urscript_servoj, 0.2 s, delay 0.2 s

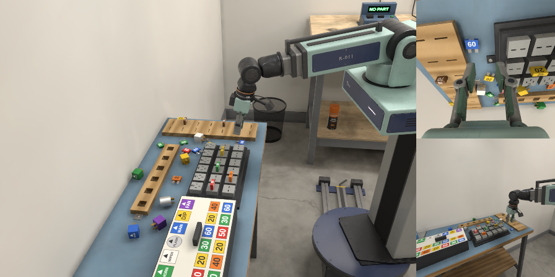R joints -3 83 13 10 -3 -74 21, 567 11 911, 17 -5 -98, 30 95 0, 34. Torso joints 701. Base. Camera 674 1113 1588, 0 -84 -54, -100 3 -6
servoj([-0.0470, 1.4546, 0.013, 0.010, -0.0606, -1.2871, 0.3679])
rq_move(165)
set_torso([0.701])
set_base([0.000, 0.000, 0.0000])

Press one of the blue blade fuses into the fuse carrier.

servoj([0.0258, 1.4016, 0.026, 0.024, -0.0052, -1.3958, 0.2970])
